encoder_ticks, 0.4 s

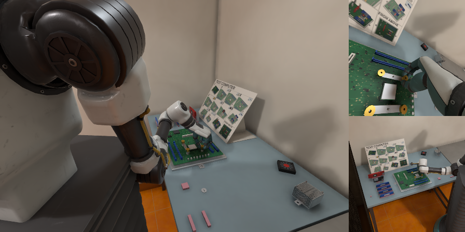R joints 18 -3 78 -40 -91 83, 469 -319 55, 1 -2 -100, 10 -100 2, 8, tips 15 35 124, 24 58 125, 6 58 126, -10 41 57, -22 41 52. Torso joints 424. Base. Camera -192 -312 510, 90 16 -41, 15 -99 -6
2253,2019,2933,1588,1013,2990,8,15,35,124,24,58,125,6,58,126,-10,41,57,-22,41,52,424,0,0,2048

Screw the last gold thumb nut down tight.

2412,2026,2698,1643,813,3373,0,15,36,124,24,57,125,6,57,126,-10,41,56,-21,41,52,424,0,0,2048
